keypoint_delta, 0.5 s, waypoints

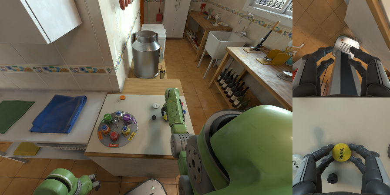R 161 736 472, 0 100 0, 36 0 -93, 37, tips 18 -26 147, 18 27 147, -18 28 147, -18 -27 147. L -263 665 26, 0 100 0, 67 0 74, 40, tips 18 28 147, 18 -28 146, -18 -28 146, -18 28 147. Base. Camera 763, 0 74 68, 100 0 0

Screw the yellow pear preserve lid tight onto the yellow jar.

R453461481505500478493500519t500526490i500465485m500465486r500534486 L500500500497500497503500504i500500500m500500500r500500500 B500500500
